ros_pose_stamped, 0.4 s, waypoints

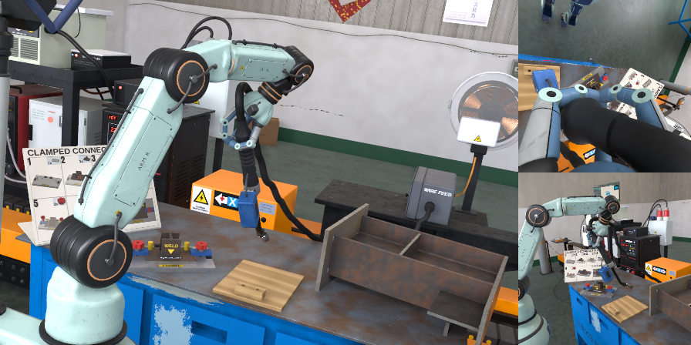R 419 -70 1328, -21 52 -83, 33 84 44, 2, tips 0 -15 131, 5 -5 133, -5 -3 134. Base. Camera -810 -604 1624, 91 32 -26, 36 -92 13
pose: {position: {x: 0.4192, y: -0.0704, z: 1.3285}, orientation: {x: -0.133, y: -0.947, z: -0.252, w: 0.149}}
gripper: {position: 0.0025}
thumb: {thumb_x: 0.0000, thumb_y: -0.0151, thumb_z: 0.1310}
index: {index_x: 0.0051, index_y: -0.0046, index_z: 0.1330}
middle: {middle_x: -0.0045, middle_y: -0.0035, middle_z: 0.1335}
base: {forward: 0.0000, left: 0.0000, turn_left: 0.000}

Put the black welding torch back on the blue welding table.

pose: {position: {x: 0.4178, y: -0.0710, z: 1.3359}, orientation: {x: -0.126, y: -0.954, z: -0.243, w: 0.125}}
gripper: {position: 0.0141}
thumb: {thumb_x: 0.0000, thumb_y: -0.0037, thumb_z: 0.1228}
index: {index_x: -0.0179, index_y: -0.0109, index_z: 0.1122}
middle: {middle_x: 0.0183, middle_y: -0.0107, middle_z: 0.1127}
base: {forward: 0.0026, left: 0.0016, turn_left: 0.000}
